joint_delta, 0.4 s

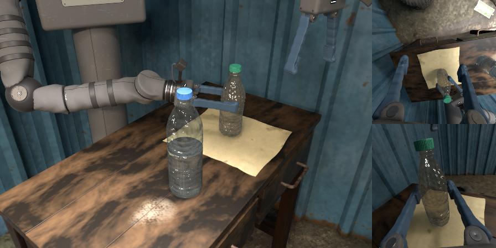R joints 29 3 -79 92 -23 -24 65, 413 312 125, 47 88 -12, 88 -47 -1, 64. L joints 84 59 -74 85 130 -125 82, 562 430 270, 0 0 -100, 21 -98 0, 124. Camera 1129 -103 531, -80 31 -51, 36 93 -1

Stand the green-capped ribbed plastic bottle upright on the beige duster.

R494497503489490510498494
